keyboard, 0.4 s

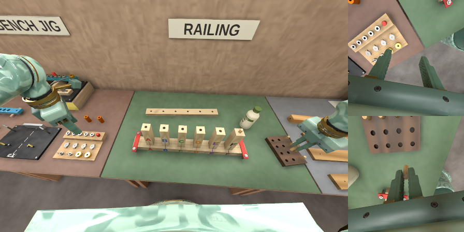R 498 452 206, 1 100 0, 27 0 -96, 10. L -359 363 244, -1 100 -1, 64 -1 -76, 53. Base. Head -1 52. Camera 1418, 0 78 62, 100 0 0

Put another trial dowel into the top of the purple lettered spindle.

R> a79 r50 w14 x10
